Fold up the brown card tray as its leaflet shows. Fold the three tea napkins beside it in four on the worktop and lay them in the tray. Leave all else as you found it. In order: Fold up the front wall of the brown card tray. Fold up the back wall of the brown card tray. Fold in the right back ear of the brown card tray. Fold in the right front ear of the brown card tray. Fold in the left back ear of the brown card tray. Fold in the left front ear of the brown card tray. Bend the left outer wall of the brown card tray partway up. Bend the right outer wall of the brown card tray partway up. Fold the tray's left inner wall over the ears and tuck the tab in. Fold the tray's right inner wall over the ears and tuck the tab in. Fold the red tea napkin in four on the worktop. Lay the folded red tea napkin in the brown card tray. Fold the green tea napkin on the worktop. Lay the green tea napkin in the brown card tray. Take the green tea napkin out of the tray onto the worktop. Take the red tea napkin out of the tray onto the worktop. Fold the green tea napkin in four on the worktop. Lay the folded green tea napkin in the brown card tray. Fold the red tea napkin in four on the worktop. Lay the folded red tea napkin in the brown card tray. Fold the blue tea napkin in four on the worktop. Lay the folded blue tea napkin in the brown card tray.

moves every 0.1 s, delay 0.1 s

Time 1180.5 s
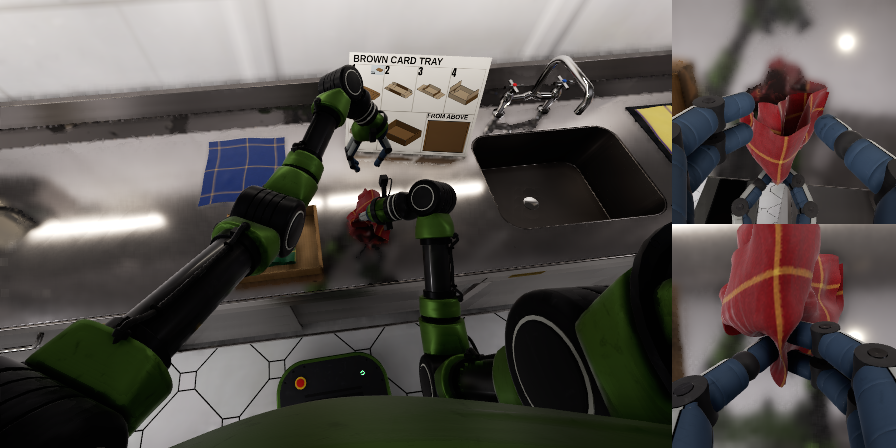C561 R527681354494592540599500514001t500489645i512507646m488506646e552658252 L522665388502599486599500513040t500529646i512472647m488472647e471613312

hold
hold
hold
hold
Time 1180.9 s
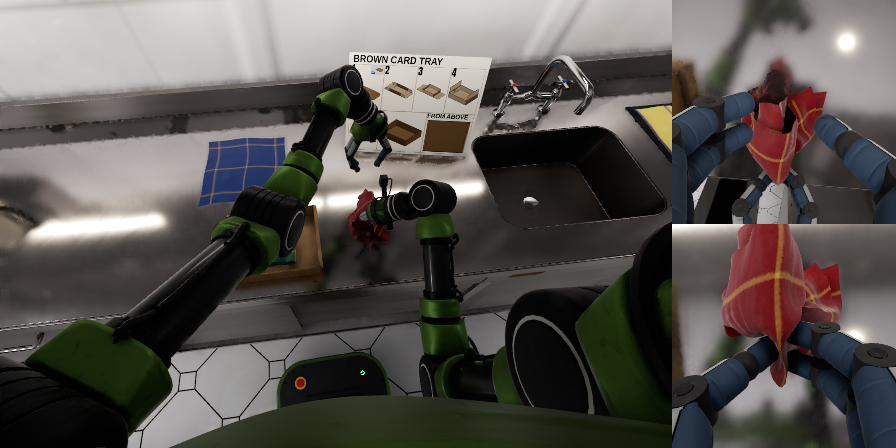C561 R527681354494592540599500514001t500489645i512507646m488506646e552658252 L522665388502599486599500513040t500529646i512472647m488472647e471613312

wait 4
R499496498 L499498499t500503500i500497500m500498500
R499493498 Lt500511500i500488500m500489500
R499490499 Lt500514500i500485500m500486500
R499488499501500500500 L499498499
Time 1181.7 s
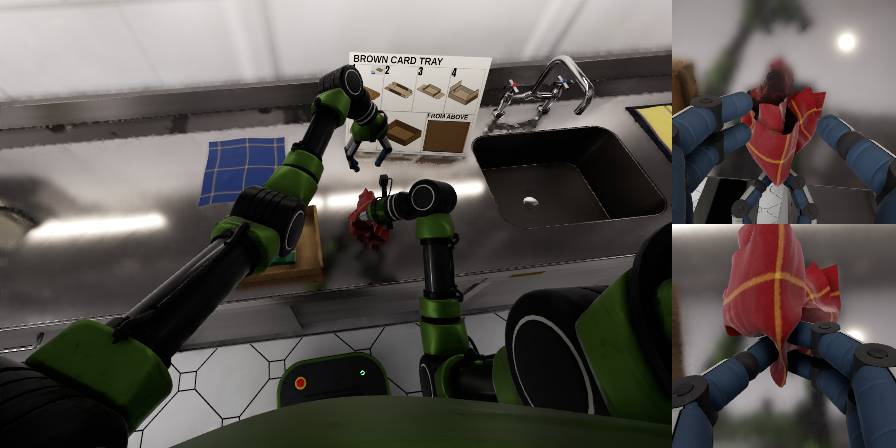C561 R527680354494592540599500514001t500489645i512507646m488506646e552658252 L522665388502599486599500513047t500533646i512469647m488469647e471613312

R499486499 L500498500499499500500m500494499
R499484499 L500497500
R499482499501500500500 L500497500
R499481498 L499497500499500500500m500499500
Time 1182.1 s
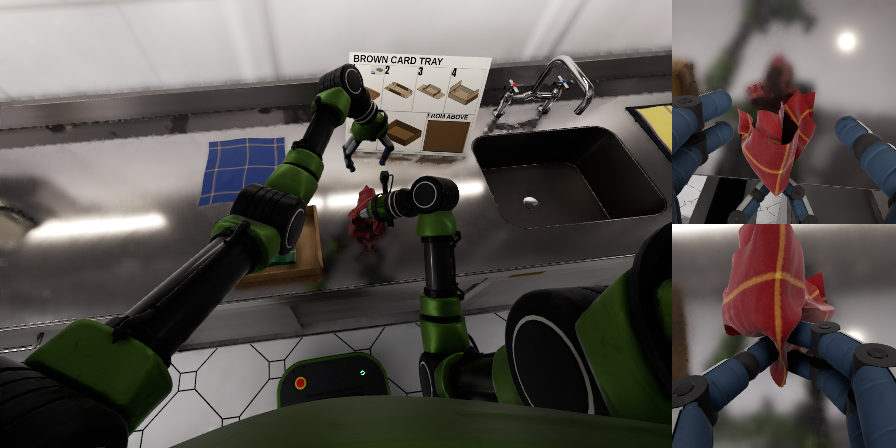C561 R527676354494591541599500514001t500489645i512507646m488506646e552658254 L522665388502599485599500514069t500544646i512458647m488458647e472612313

R499481498 L499497500
R499482499501500500500 L499497500
R499483499
R499485499 L499498499499500500500
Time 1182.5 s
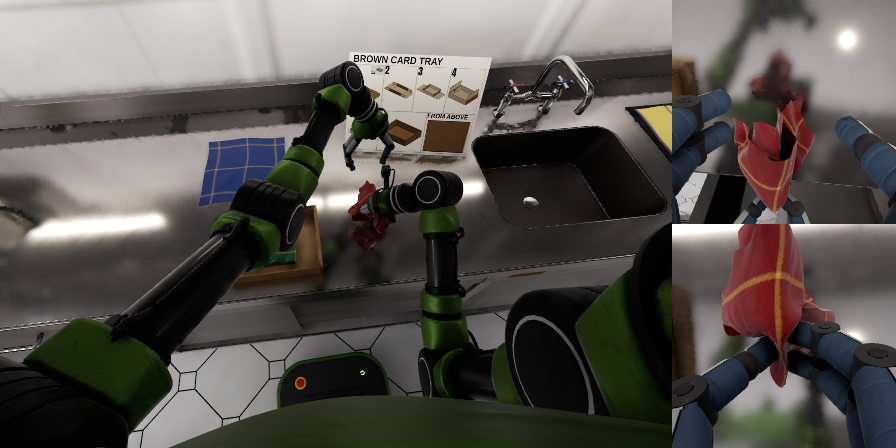C561 R527671354494591541599500514001t500489645i512507646m488506646e551658255 L522664389502599484599500514069t500544646i512457647m488457647e472610314

R499487499 L499498499
R499489498
R499492499501500500500 L499498499
L499498499
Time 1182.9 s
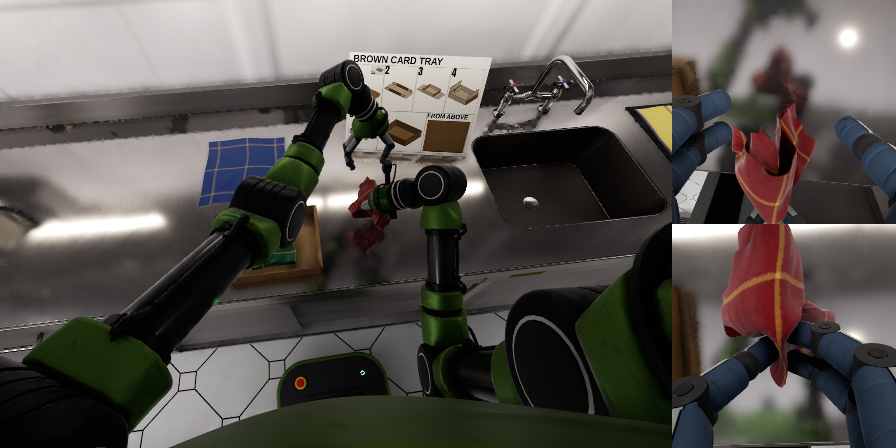C561 R527667354494591541599500514001t500489645i512507646m488506646e551658257 L522664389502599483599501514069t500544646i512457647m488457647e472609315

hold
hold
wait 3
R499498499500500501500 L494498498500500502500t500509500i500491500m500492500
R500498499500500502500 L488498497500500505500t500515500i500485500m500485500
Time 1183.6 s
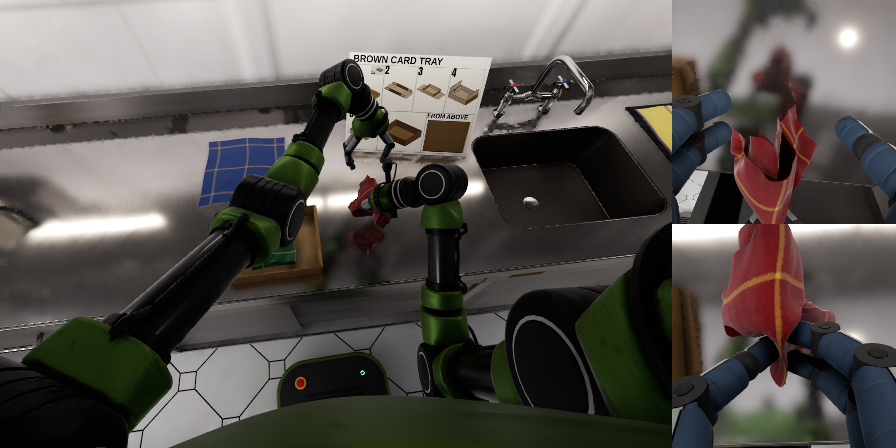C561 R527666354494590542599500514001t500489645i512507646m488506646e551658258 L522664389502599483599501514069t500544646i512457647m488457647e472609315

R500497499499500504500 L483498496500500508500
R500498499499500505500 L481497495500500510500
R500498499499500505500 L480497494500500512500
R501498499499500505500 L479497494500501513500
